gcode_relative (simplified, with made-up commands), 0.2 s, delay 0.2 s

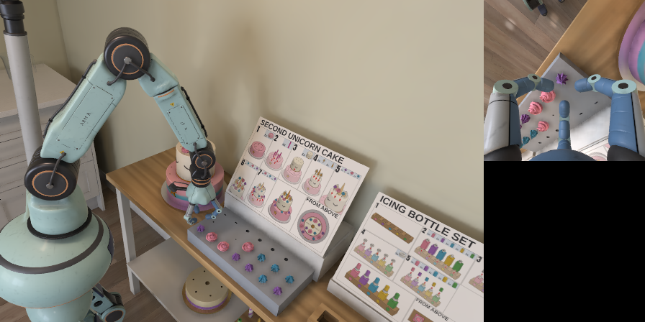R 378 -67 51, -1 1 -100, 87 50 0, 36, tips 0 -26 132, 22 13 133, -23 13 132. Base. Camera 63 -872 845, 41 73 -54, 89 -44 8

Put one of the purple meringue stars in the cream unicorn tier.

G91 G1 X0.0 Y0.0 Z0.0 A0.0 B0.0 C0.0 S35.7
